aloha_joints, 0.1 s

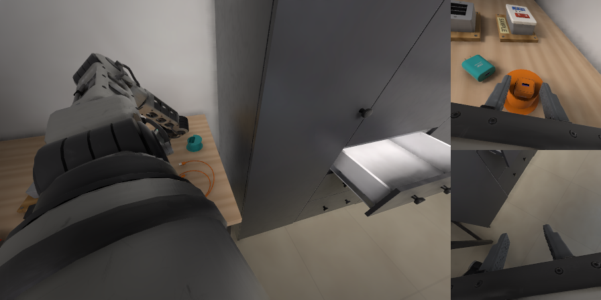R joints 18 48 -16 133 -129 91 20, 414 -216 271, 48 23 -85, 43 -90 0, 58. L joints 4 94 -58 81 -122 84 147, 82 723 182, -68 56 -47, 64 77 0, 49. Torso joints 443. Base. Head 57 42. Camera 86 70 622, 41 62 -67, 84 -55 0
[0.074, 1.647, -1.021, 1.406, -2.121, 1.464, 2.567, 0.45, 0.322, 0.838, -0.283, 2.316, -2.253, 1.581, 0.342, 0.52, 0.443, 0.000, 0.000, 0.000, 0.993, 0.734]

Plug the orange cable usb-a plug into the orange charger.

[0.091, 1.705, -0.998, 1.488, -2.092, 1.505, 2.522, 0.45, 0.321, 0.838, -0.283, 2.316, -2.254, 1.581, 0.342, 0.52, 0.443, 0.000, 0.000, 0.000, 0.992, 0.734]
